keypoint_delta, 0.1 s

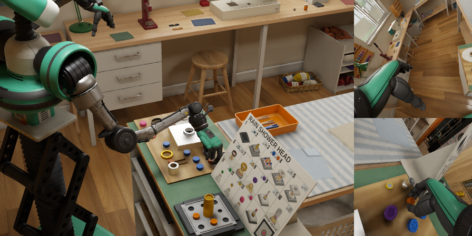R 138 1159 1436, -8 99 -9, 77 0 -63, 18, tips 15 31 124, 24 62 125, 6 64 125, -10 40 65, -21 39 59. L -328 785 1881, 0 100 0, -61 0 -80, 96, tips 15 12 123, 21 -106 124, 4 -106 125, -13 -107 122, -28 -104 102. Base. Camera 1189, 0 56 83, 100 0 0

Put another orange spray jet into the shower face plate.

R499495500512501491489501510t500507499i500497499m500496499r500500497l500500497 L500500500 B500500500
